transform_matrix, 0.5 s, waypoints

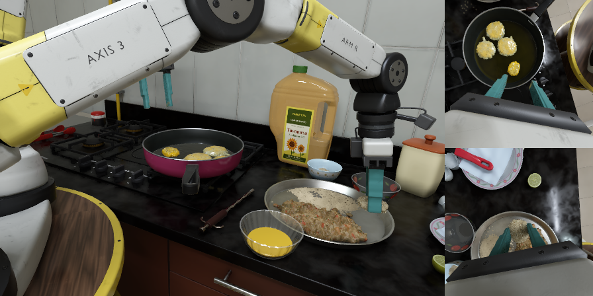R 794 -62 939, 13 -11 -99, -66 -75 0, 42. L 407 397 1064, 7 -25 -97, -97 -25 0, 58. Camera 306 -454 1229, 32 89 -33, 94 -33 5
right matrix: 0.743 -0.657 0.127 0.794 -0.647 -0.754 -0.115 -0.062 0.171 0.003 -0.985 0.939; gripper: 0.042
left matrix: 0.241 -0.968 0.069 0.407 -0.935 -0.250 -0.252 0.397 0.262 -0.004 -0.965 1.064; gripper: 0.058

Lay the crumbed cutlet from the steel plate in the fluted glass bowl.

right matrix: 0.744 -0.656 0.128 0.794 -0.646 -0.755 -0.115 -0.062 0.172 0.002 -0.985 0.939; gripper: 0.041
left matrix: 0.241 -0.968 0.069 0.408 -0.935 -0.251 -0.252 0.397 0.261 -0.004 -0.965 1.064; gripper: 0.059
